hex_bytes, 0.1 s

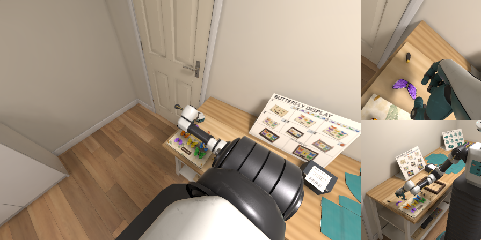R 101 669 556, 0 100 0, 61 0 79, 16, tips 17 25 106, 17 68 108, 6 43 75, -10 40 66, -21 39 59. Base. Head -46 49. Camera 739, 0 75 66, 100 0 0

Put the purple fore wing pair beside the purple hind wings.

82586386B8007FC7EED62800800800800800800800800800800800800800800800800800800800800
